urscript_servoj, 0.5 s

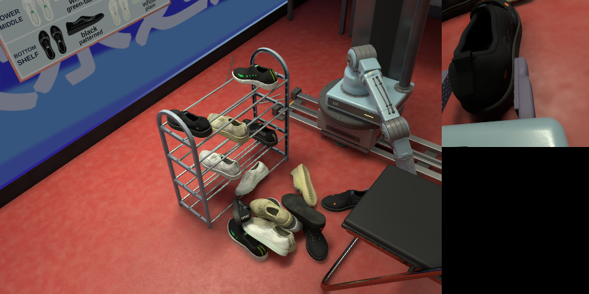R joints -50 105 18 69 138 -123 -141, 393 271 47, 62 -77 -15, -78 -63 1, 72. Torso joints 10. Base. Camera 1731 731 1593, -50 -54 -67, -66 74 -10
servoj([-0.8781, 1.8357, 0.3212, 1.1979, 2.4162, -2.1524, -2.4627])
rq_move(0)
set_torso([0.010])
set_base([0.000, 0.000, 0.0000])

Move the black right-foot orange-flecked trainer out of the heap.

servoj([-0.8181, 1.8396, 0.3060, 1.2165, 2.3427, -2.1202, -2.4788])
rq_move(22)
